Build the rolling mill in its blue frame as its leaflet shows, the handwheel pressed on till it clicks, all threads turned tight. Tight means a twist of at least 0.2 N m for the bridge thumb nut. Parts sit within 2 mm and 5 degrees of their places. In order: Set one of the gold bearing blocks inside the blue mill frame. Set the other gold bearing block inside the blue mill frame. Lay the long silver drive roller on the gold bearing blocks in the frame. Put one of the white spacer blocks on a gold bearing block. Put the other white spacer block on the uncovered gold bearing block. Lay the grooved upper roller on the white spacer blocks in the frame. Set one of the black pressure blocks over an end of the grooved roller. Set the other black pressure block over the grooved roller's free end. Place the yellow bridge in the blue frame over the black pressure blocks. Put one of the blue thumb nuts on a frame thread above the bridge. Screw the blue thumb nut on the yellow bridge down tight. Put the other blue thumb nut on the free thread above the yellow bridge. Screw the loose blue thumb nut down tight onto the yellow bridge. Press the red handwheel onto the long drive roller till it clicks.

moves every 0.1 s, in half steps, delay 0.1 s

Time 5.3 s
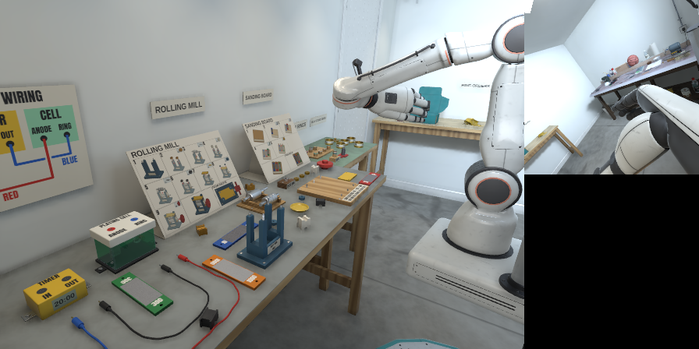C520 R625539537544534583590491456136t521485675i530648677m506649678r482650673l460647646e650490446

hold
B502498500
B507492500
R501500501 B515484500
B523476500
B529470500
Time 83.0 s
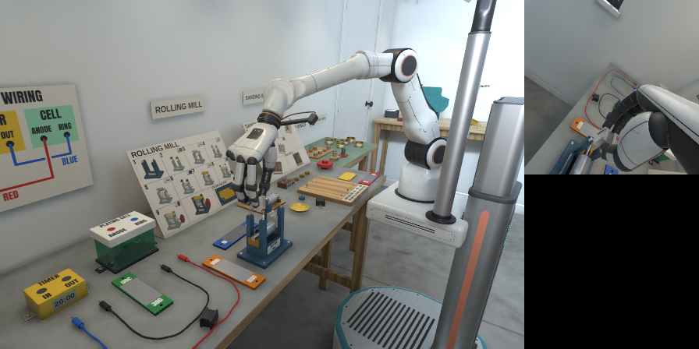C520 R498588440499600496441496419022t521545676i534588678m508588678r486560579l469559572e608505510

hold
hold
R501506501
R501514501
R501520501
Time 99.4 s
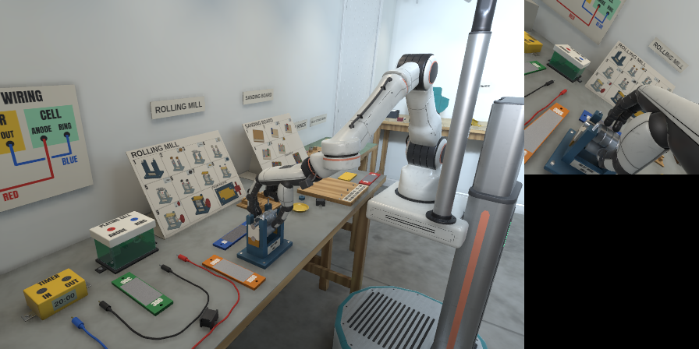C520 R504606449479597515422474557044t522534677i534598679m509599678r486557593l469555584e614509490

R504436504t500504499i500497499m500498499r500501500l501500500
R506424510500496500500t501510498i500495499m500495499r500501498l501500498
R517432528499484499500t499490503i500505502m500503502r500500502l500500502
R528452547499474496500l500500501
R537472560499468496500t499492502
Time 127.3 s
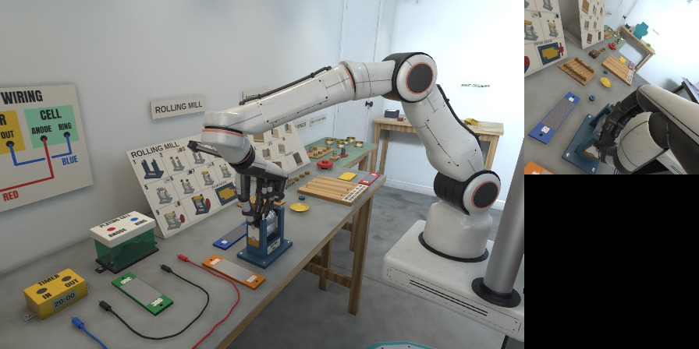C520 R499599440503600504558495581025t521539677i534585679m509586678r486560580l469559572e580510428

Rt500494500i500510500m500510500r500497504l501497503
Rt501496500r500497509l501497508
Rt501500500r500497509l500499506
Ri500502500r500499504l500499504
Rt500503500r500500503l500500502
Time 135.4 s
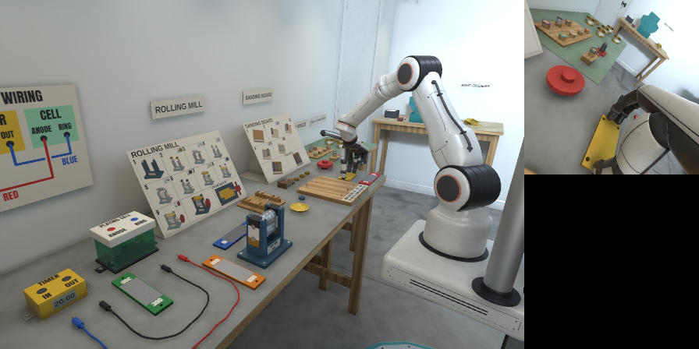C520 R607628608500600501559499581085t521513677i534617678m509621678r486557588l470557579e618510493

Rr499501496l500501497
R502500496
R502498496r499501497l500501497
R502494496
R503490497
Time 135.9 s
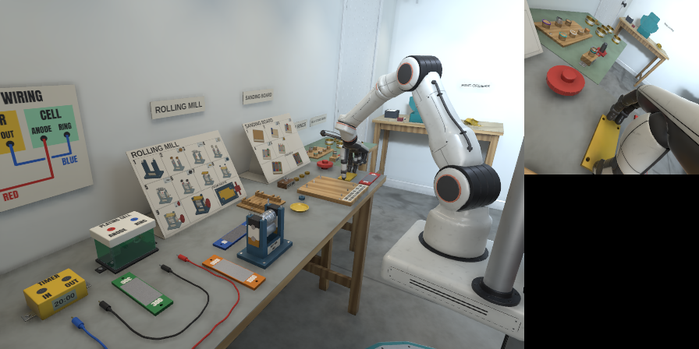C520 R607628608501600501559499581085t520513677i534617678m509621678r486558582l469558574e618510493

R502484499r500502498l500501499
R500476500
R499478498
R500482497r500502499
hold
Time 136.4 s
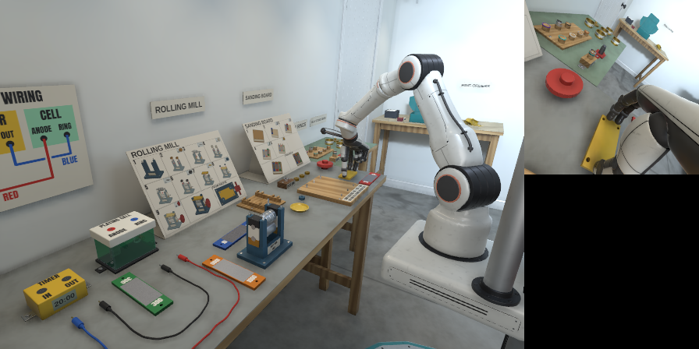C520 R607626608501600501558498581085t520513677i534617678m509621678r486560580l469560573e618509492

hold
hold
R498478494
R493460485500498500500
R478448466500490500500
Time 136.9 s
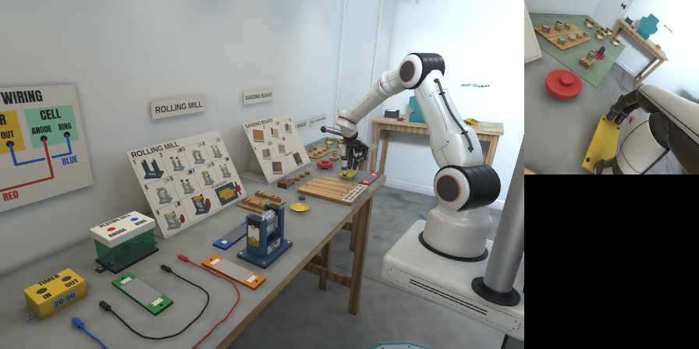C520 R607623607501600501558498581085t520513677i534617678m509621678r486561579l469560573e618508491

R467448447500480500500
R459452435500472500500
R460460432500470500500
R461466433498468501500
R459468435497466500500
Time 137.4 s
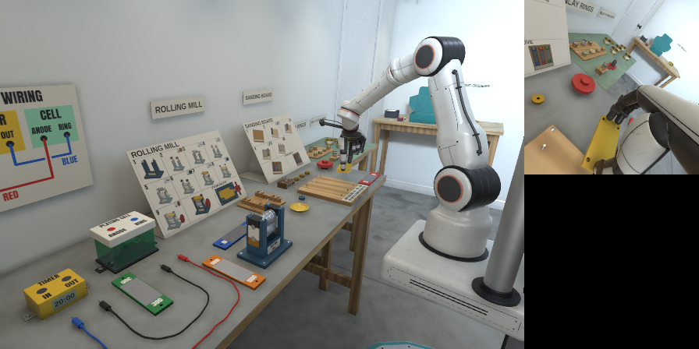C520 R597611592501600503539497592085t519513677i534617678m509621678r486561579l469560573e621499475

R461472436497466500500
R462474438498468501500
R466474439498468501500
R465476441498468501500
R463478439498468501500
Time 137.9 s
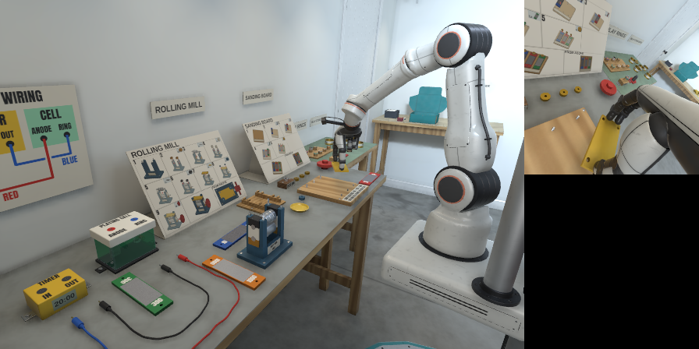C520 R587605576501600503508497600085t519513677i534617678m509621678r486561579l469560573e626493459

R465480441497468503500
R464480444497466503500
R466480445498466501500
R466480445498468501500
R466480445498468501500
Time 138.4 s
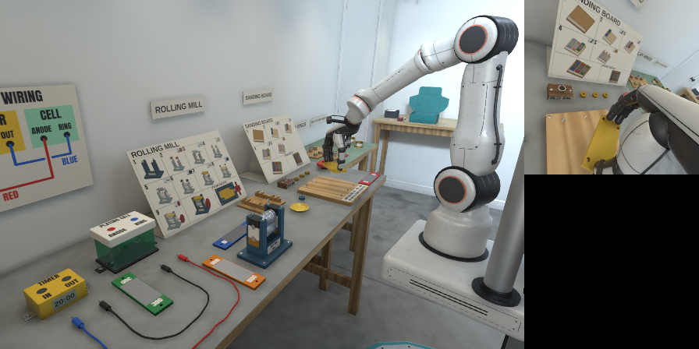C520 R577600560500600503477497597085t519513677i534617678m509621678r486561579l469560573e632490446

R466480445498468501500
R467482447497468503500
R465482448496466501500
R465482448497468500500
R465482448498468501500
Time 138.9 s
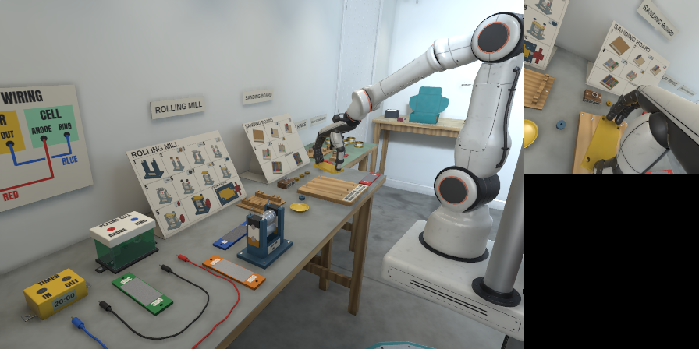C520 R567596545500600502448498586085t519513677i534617678m509621678r486561579l469560573e636490438

R467484447497468503500
R467484447497468503500
R468484448497468503500
R467482449497468503500
R465482448498466501500
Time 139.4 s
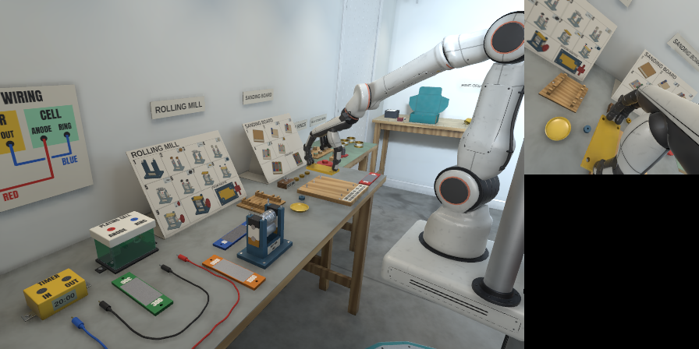C520 R558593531499600502425498566085t519513677i534617678m509621678r486561579l469560573e640490432

R465484448498466501500
R467484449496468501500
R467484449496468501500
R467484449498468501500
R467484447498468501500
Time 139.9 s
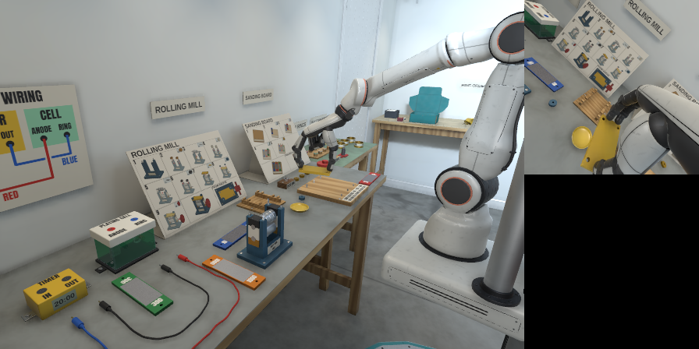C520 R549589517499600501408499540085t519513677i534617678m509621678r486561579l469560573e642491431

R468484448497468503500
R465486448497466503500
R465486448497468500500
R464486446497468500500
R466486445496468501500
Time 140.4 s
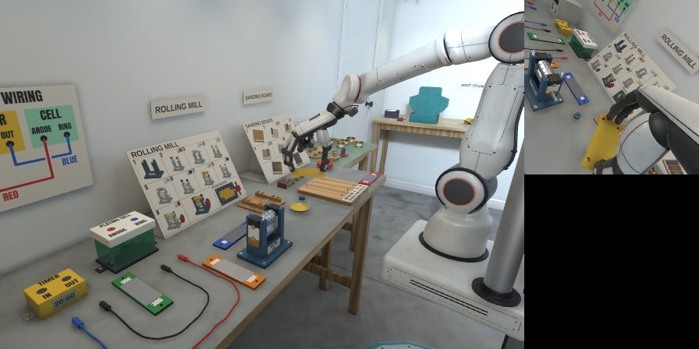C520 R540586502499600501400499510085t519513677i534617678m509621678r486561579l469560573e642491432

R466486445497468503500
R464486444498468501500
R463486445498468501500
R464486444497466500500
R464488444496468501500
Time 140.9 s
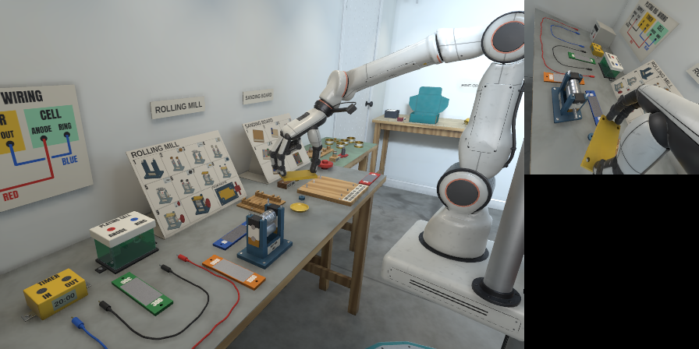C520 R531584488499600501402499482085t519513677i534617678m509621678r486561579l469560573e639490436

R463490442496468501500
R462490441498468501500
R462490441498468501500
R462492438497468500500
R461494436496468501500
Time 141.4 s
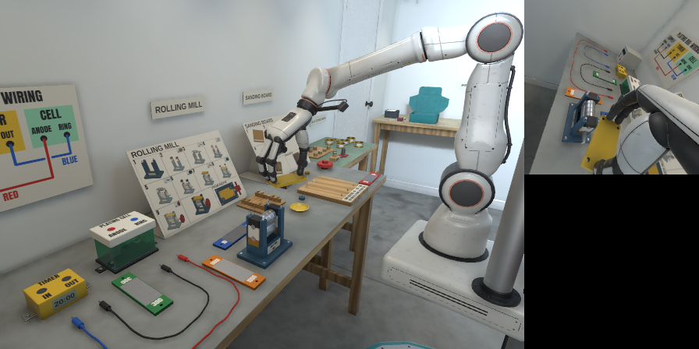C520 R519582470500600500414500449085t519513677i534617678m509621678r486561579l469560573e632490441

R458498433497468503500
R458502430498468501500
R460512432498470501500
R463520439498472501500
R476526460497480503500
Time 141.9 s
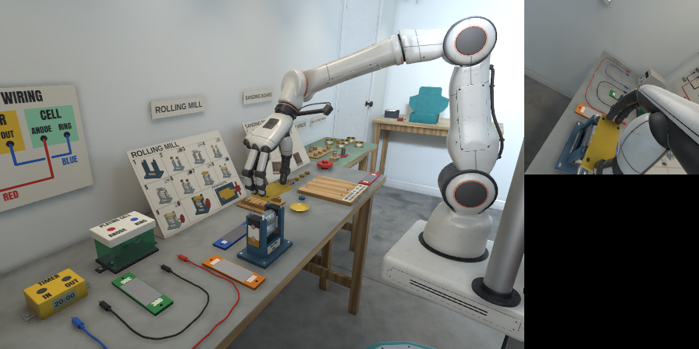C520 R507584452500600500433500426085t519513677i534617678m509621678r486561579l469560573e620491445

R489526481496490501500
R498514494
R500502497498500501500
R503494500
hold
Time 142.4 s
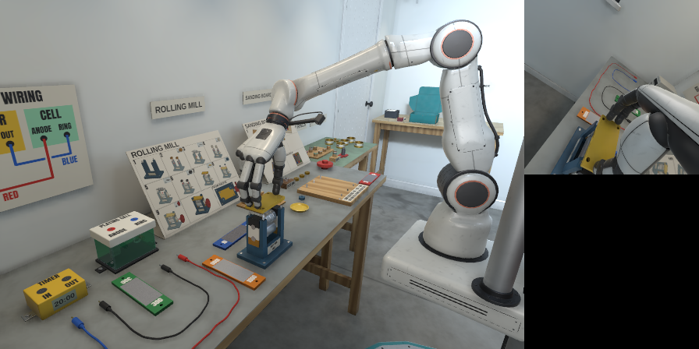C520 R504589448500600498439499421085t519513677i534617678m509621678r486561579l469560573e613493447

hold
R503496500
R504496502
R505496503
hold
hold
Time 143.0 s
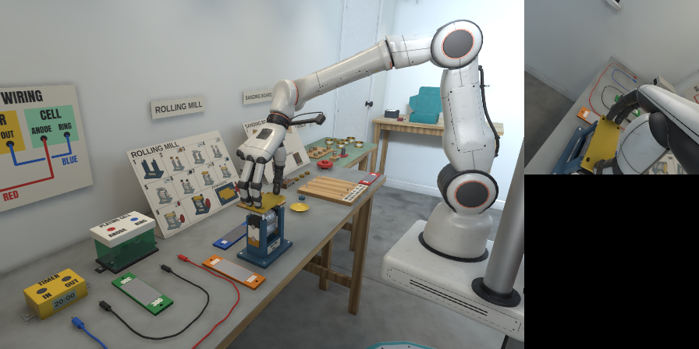C520 R504589448500600498439499421085t519513677i534617678m509621678r486561579l469560573e614493447

R503496500
hold
R503498500
R502500499
R502502499
R502502499
R503502500
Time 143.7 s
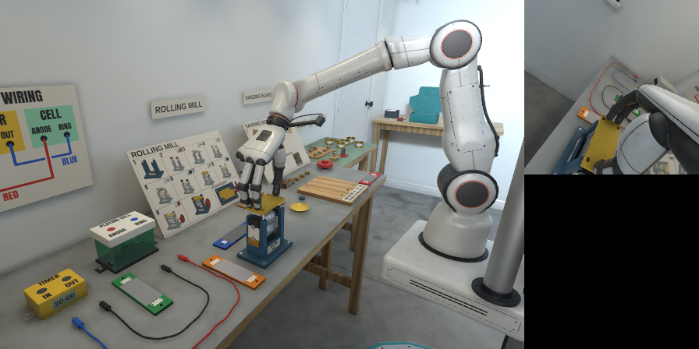C520 R504591448500600498439499421085t519513677i534617678m509621678r486561579l469560573e613493447

R503502500
R503500500
R503498500
R503498500
hold
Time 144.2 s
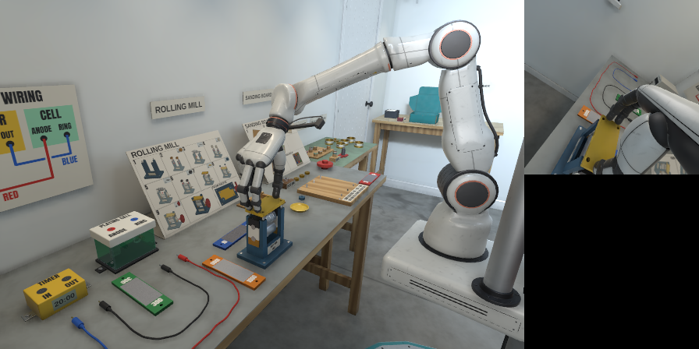C520 R504592448500600498439499421085t519513677i534617678m509621678r486561579l469560573e613493447

hold
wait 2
R504502502
R504508502
R503512500
R503510500
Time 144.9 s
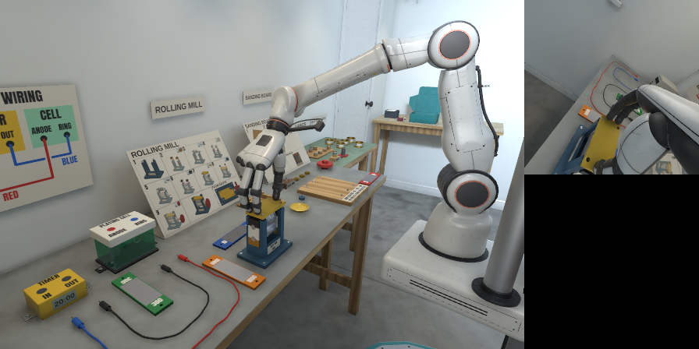C520 R504594448500600498439498421085t519513677i534617678m509621678r486561579l469560573e612493447

R503506500
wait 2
R503502500t505545491i498479497m499477495r499500501
Rt503525498i498491500m499488498r500497504l500500503
Rt502501500i499505500m500501499r500495508l502496507
Rt502493500i500510500m500506500r500497512l502495508
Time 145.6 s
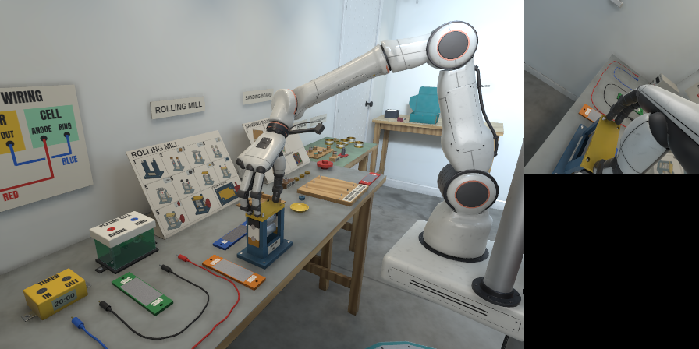C520 R504595448500600498439498421085t519513677i534617678m509621678r486560581l469559573e611494447

Rt502491500i500512500m500506500l501497508
Rt502490499i500507499
Rt502492499i500502500r500500503
Ri500499500l500500502
Rr500500501
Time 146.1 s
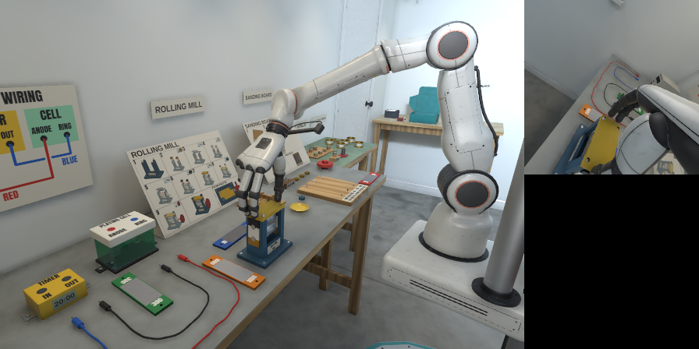C520 R504596448500600499439499421103t522504676i534628678m509627678r486557593l470555583e611494447

Rt500501500
hold
Rt500502501
Rt499503501
R504488502i500495500m500494500
R503472503t499500500i500490500m500489500
R506460519500504500500i500489500m500488500
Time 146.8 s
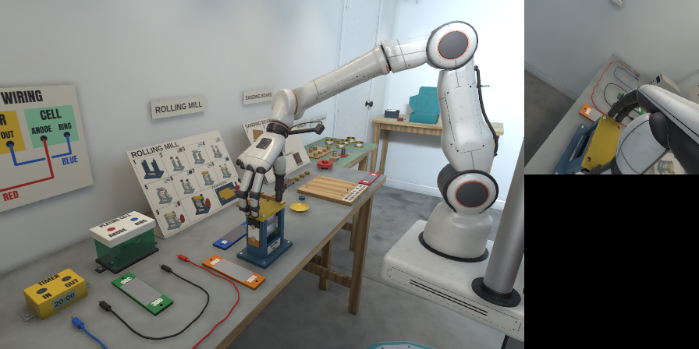C520 R504595448500600498439499421101t522504677i534626678m509627678r486557594l469555585e612494447

R511456543500510500500i500489500m500488500
R516462571498518501500i500488500m500488500
R520476594500524500500i500488500m500487500
R523494599500526500500i500488500m500487500
R522506602500530500500t500501500m500493500
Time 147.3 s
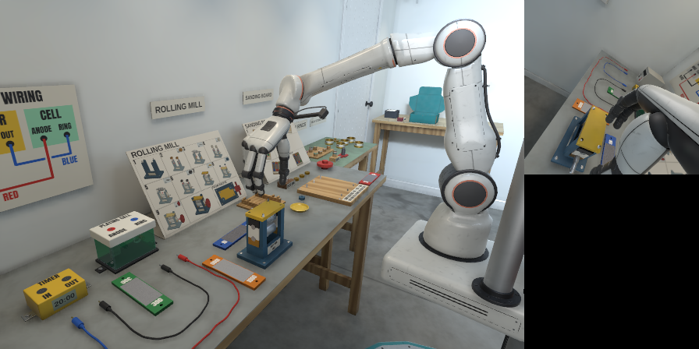C520 R506586459499600498431498428085t521503677i534609678m509608678r486557594l469555585e617492448

R522528595502530499500t500514500i500495499m500496498r500500498l501501498
R518552582503530500500t500502500i500497500m500497500r500500499l501500500
R515576563503530500500t500505500i500496500m500497500
R511590543503530500500t500506500r500500501l500500501
R508598530503528500500t500514500
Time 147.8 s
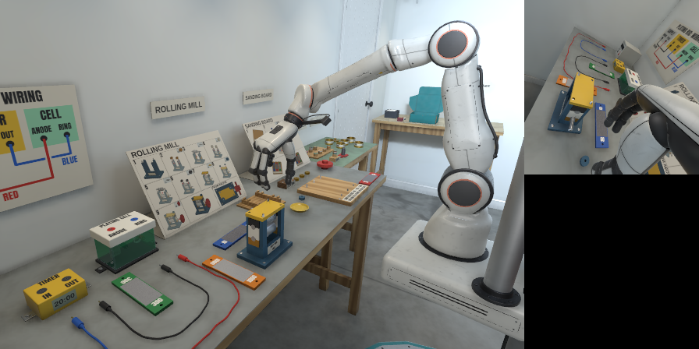C520 R512596486498600497412497452067t521509677i534597678m509597678r486557593l470555584e617493452

R506592516504524502500t500514500
R505578509504518502500t500514500
R504554502503512503500t500514500
R503532500t500513500
R503512497t501518496i499491498m499491497r500500498l500500498
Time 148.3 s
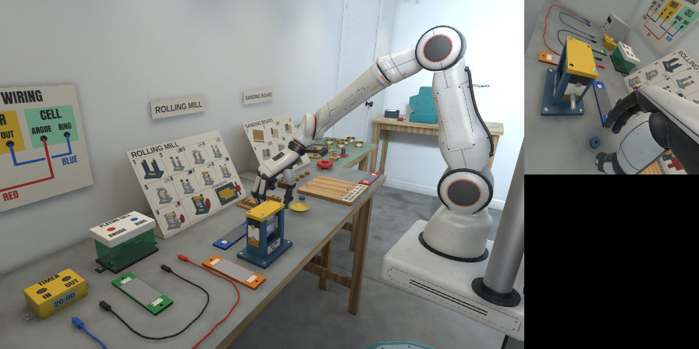C520 R512617490498600498405498470048t521527677i534595678m509596678r486557594l470556585e612495456

Rt500502500i500499500m500499500r499500500l501500500
Rt500504499i500498500m500499500r500500499
Rt499496502i501505501m500505502r500500501l500500501
R500510497
R501528492502500499500
